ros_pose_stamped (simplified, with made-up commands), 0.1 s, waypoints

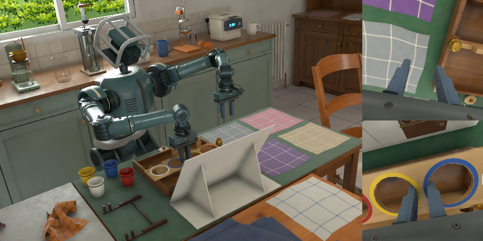R 520 -115 123, 0 0 -100, -22 -98 0, 16. L 477 226 190, 0 0 -100, -25 -97 0, 39. Base. Camera 1496 -1046 901, -66 63 -41, 71 69 -9
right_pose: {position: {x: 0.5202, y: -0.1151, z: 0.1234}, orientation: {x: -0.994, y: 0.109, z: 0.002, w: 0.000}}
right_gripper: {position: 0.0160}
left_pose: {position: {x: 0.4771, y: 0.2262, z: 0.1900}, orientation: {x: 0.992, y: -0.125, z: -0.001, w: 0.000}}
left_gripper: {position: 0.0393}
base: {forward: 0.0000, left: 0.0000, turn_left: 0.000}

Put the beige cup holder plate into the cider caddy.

right_pose: {position: {x: 0.5219, y: -0.0633, z: 0.1149}, orientation: {x: -0.994, y: 0.108, z: 0.000, w: 0.002}}
right_gripper: {position: 0.0002}
left_pose: {position: {x: 0.4769, y: 0.2263, z: 0.1901}, orientation: {x: 0.992, y: -0.125, z: -0.002, w: 0.001}}
base: {forward: 0.0002, left: 0.0001, turn_left: 0.000}
